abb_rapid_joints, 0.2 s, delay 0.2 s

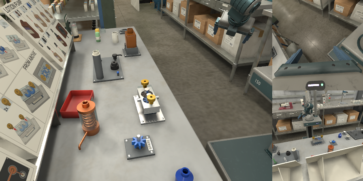R joints 39 1 38 134 -42 72 -27, 308 -147 1007, -30 -61 -73, -79 59 -18, 110. Torso joints 463. Base. Camera 792 591 1296, -9 -81 -57, -99 13 -4
MoveAbsJ [39.3,1.4,37.9,134.4,-41.8,71.5,-27.0], vmax, fine, tool0;
g_MoveTo 110.0;
Set_torso [463.1];
Set_base [0.0,0.0,0.0];

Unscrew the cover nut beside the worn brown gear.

MoveAbsJ [39.3,1.2,37.8,134.5,-41.7,71.5,-27.1], vmax, fine, tool0;
Set_base [80.6,-0.1,-0.1];
